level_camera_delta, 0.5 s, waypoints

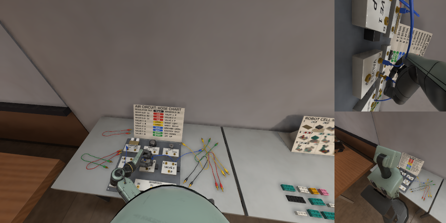R -98 806 358, 87 46 17, -20 3 98, 0, tips 24 42 129, 25 68 131, 8 55 75, -14 52 67. Base. Head 3 44. Camera 889, 0 70 72, 100 0 0

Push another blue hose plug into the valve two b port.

R500511500500500500500t502509496i501492495m500500500r500500500
